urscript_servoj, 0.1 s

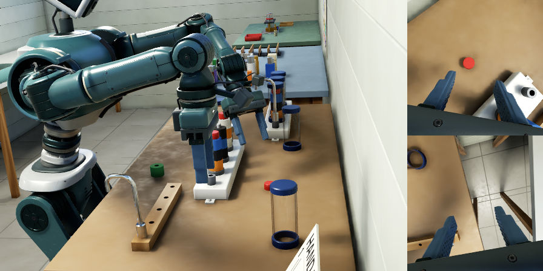R joints 103 61 -88 56 -92 103 -6, 503 -538 237, 2 0 -100, 1 -100 0, 58. L joints 102 16 -110 87 -86 46 17, 536 -48 133, 28 -40 -87, -82 -58 0, 58. Torso joints 417. Base. Camera 694 -1429 588, -20 93 -30, 98 18 -8
servoj([1.7989, 1.0725, -1.5388, 0.9834, -1.6042, 1.8055, -0.0975]) # right
rq_move(120) # right
servoj([1.7820, 0.2787, -1.9127, 1.5212, -1.4977, 0.8093, 0.2964]) # left
rq_move(120) # left
set_torso([0.417])
set_base([0.000, 0.000, 0.0000])

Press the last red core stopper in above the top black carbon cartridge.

servoj([1.6629, 0.1877, -1.9007, 1.3289, -1.4699, 0.7801, 0.1231]) # left
rq_move(117) # left
